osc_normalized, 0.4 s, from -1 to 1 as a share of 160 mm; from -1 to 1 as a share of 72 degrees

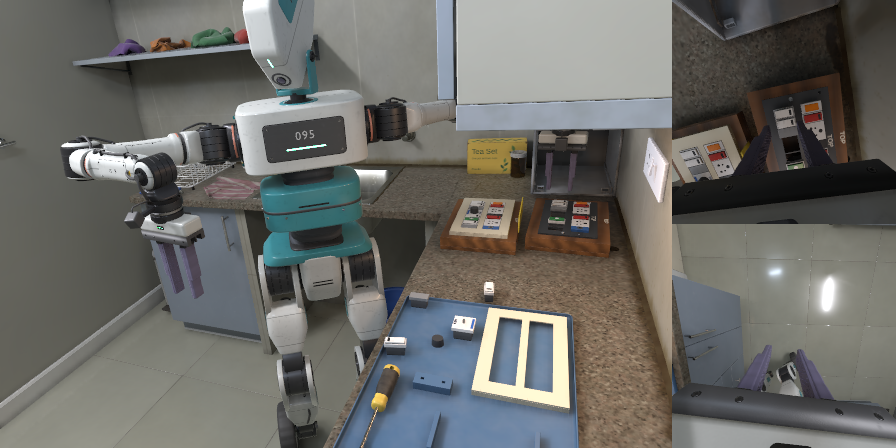R 419 -301 174, 0 0 -100, -61 -79 0, 46. L 30 764 114, 0 0 -100, 61 79 1, 49. Base. Camera 1340 -59 666, -92 8 -39, 14 98 -11

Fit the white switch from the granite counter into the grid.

[0.000, 0.000, 0.000, 0.000, 0.000, 0.000, 0.29, 0.491, -0.522, 0.023, 0.002, -0.001, -0.238, 0.16, 0.000, 0.000, 0.000]
